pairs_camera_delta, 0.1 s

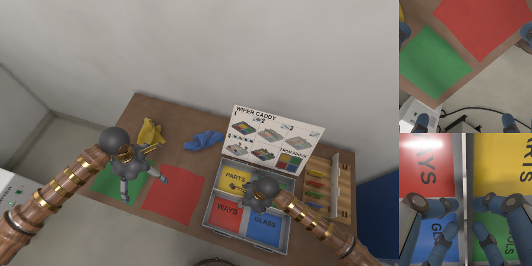R 241 321 1003, 0 46 89, 90 -39 20, 36, tips 0 -28 179, 28 0 179, 0 28 179, -28 0 179. L -238 157 839, -1 48 88, 95 27 -14, 195, tips 0 110 179, 110 0 179, 0 -110 179, -110 0 179. Base. Camera 1090, 0 -48 -88

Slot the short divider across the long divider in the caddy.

R: position x=+0 y=-12 z=-22 grip=-1 thumb thumb_x=+0 thumb_y=-1 thumb_z=+0 index index_x=+0 index_y=+0 index_z=+0 middle middle_x=+0 middle_y=-1 middle_z=+0 ring ring_x=+0 ring_y=+0 ring_z=+0 | L: position x=+0 y=+0 z=+0
